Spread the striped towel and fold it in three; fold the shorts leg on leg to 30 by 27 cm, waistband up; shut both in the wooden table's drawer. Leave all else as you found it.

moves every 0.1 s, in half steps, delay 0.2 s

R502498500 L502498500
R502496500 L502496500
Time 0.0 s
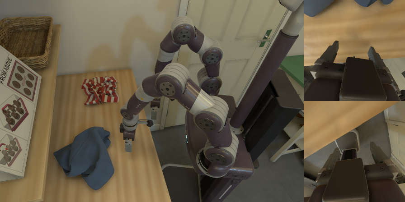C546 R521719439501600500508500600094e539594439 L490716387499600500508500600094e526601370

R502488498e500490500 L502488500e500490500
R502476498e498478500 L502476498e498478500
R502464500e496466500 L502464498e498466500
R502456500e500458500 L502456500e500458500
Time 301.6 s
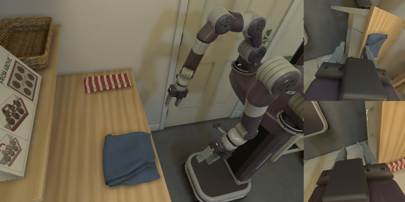C546 R548711447480598495404479480051e579589456 L575703358444582486421442480059e599587365

B472509500
B483505499
hold
hold
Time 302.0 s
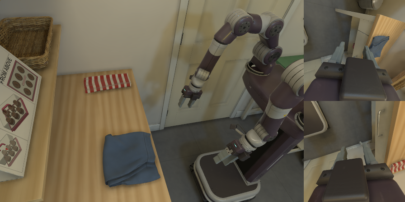C546 R564711446479598495404478480051e597589456 L591703357444582486421442480059e617587364

hold
hold
hold
hold
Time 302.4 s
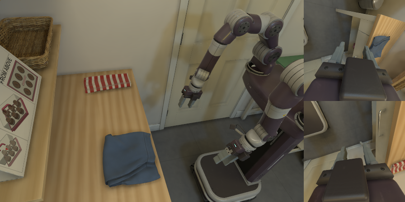C546 R563712446480598494404479480051e598589456 L590703358445582486420443480059e618587364

hold
hold
hold
hold
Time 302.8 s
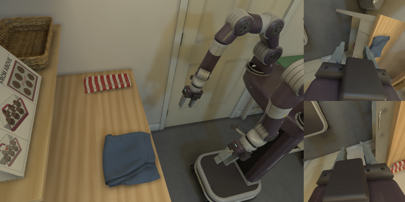C546 R564711446480598495404479480051e599589456 L591703358444582486421442480059e618587364

hold
hold
hold
hold
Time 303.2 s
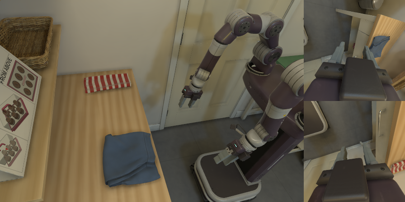C546 R564712446480598495404479480051e599589456 L591703358444582486421443480059e618587364

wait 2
R500504500500500504500e504508502 Le498500500
R496512500498500510500
R494522500496498516500e494524498 Le502500500
R492528500496498520500
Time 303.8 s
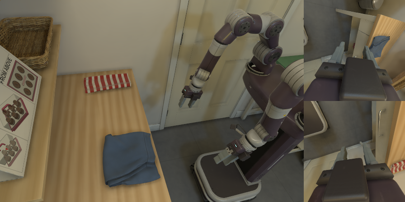C546 R564712446479598494404478480051e599590456 L591703358444582486421443480059e618587364

R476546504498498530500
R466558512500500538500
R468548504498500534500
R472540494494498530500
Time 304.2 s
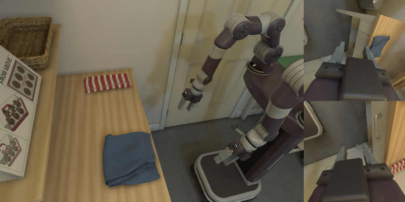C546 R562718444468594489408466480051e598596455 L591703358444582486421442480059e618587364

R472540492494498530500
R468540492492498532500
R466542490492498530500
R464542490492498530500
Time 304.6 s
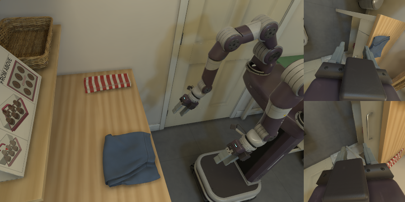C546 R555728444448584487418446480051e594610454 L591703358444582486421442480059e618587364

R458540488492498530500
R454540486492500528500
R448538484492500528500
R444538484492500528500
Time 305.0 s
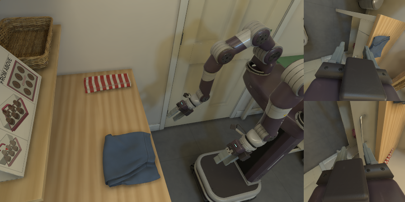C546 R546737443431571483432429482051e592627454 L591703358444582486421443480059e618587364

R446534484492500526500
R452528486492500522500
R462522488494498516500
R474514492496498512500
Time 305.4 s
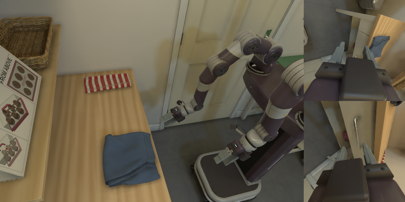C546 R534746440419555480446417486051e592645454 L591703358444582486421443480059e618587364

R488506496
hold
hold
R502498498
